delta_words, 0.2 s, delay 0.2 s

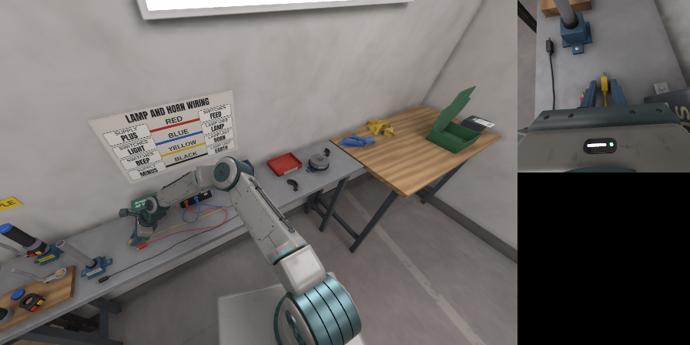R -512 762 381, -61 74 -27, -41 0 91, 25. Camera 779, 0 70 71, 100 0 0

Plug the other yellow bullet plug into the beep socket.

R right 0 close 25
